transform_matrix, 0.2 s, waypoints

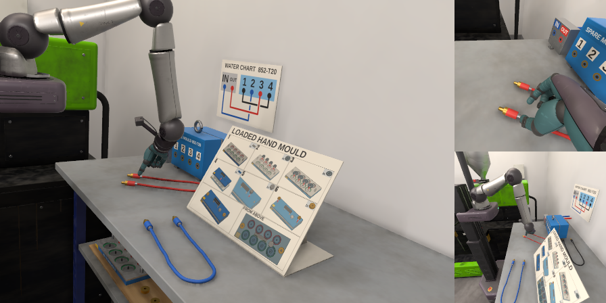R 419 7 61, -36 25 -90, 58 81 -1, 12, tips 15 27 124, 15 66 125, 6 44 75, -10 40 66, -21 39 60. Base. Camera -128 -1103 464, 62 74 -24, 78 -62 11
matrix: -0.725 0.585 -0.364 0.419 0.527 0.811 0.253 0.007 0.444 -0.009 -0.896 0.061; gripper: 0.012; thumb: 0.015 0.027 0.124; index: 0.015 0.066 0.125; middle: 0.006 0.044 0.075; ring: -0.010 0.040 0.066; little: -0.021 0.039 0.060
base: 0.000 0.000 0.000

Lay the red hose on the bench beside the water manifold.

matrix: -0.718 0.595 -0.361 0.409 0.537 0.804 0.258 0.010 0.443 -0.009 -0.896 0.030; gripper: 0.013; index: 0.014 0.067 0.125; middle: 0.006 0.043 0.075; ring: -0.010 0.040 0.065
